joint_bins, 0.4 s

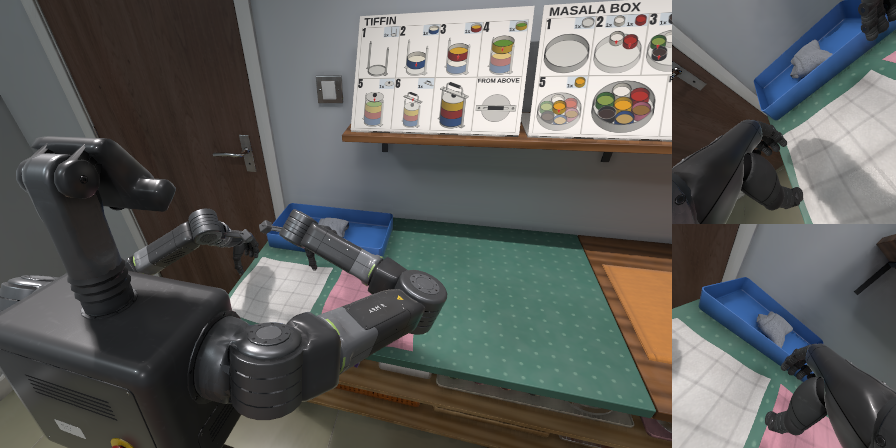R joints 75 34 -70 114 34 -90 70, 532 -98 879, 12 0 -99, 99 0 12, 65, tips 15 7 124, 21 87 126, 4 87 125, -13 87 122, -28 89 109. L joints 55 32 -49 116 30 -97 55, 501 125 840, -1 0 -100, -100 1 1, 65, tips 15 -7 124, 21 -87 126, 4 -87 125, -12 -87 122, -28 -90 109. Torso joints 217. Base. Camera -196 -424 1509, 78 29 -55, 30 -95 -7

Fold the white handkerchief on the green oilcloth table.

113 124 121 129 126 128 135 172 128 128 128 128 128 128 128 128 128 128 128 128 128 128 128 123 126 123 127 119 132 130 173 128 128 128 128 128 128 128 128 128 128 128 128 128 128 128 128 128 128 128
